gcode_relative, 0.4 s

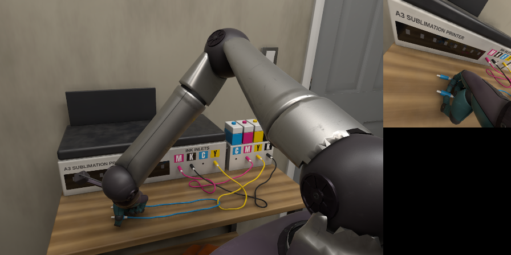R 540 162 796, 12 18 -98, 80 -59 -1, 0, tips 18 35 106, 19 56 107, 6 43 66, -10 40 59, -21 40 53. Base. Camera -62 277 1296, 82 -45 -35, -48 -88 2

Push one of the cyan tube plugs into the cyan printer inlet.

G91 G1 X6.8 Y-26.2 Z60.8 A-0.1 B0.0 C-4.1 S0.0
M100 (middle) 0.1 1.1 -1.9
M100 (little) -0.5 0.8 -2.1
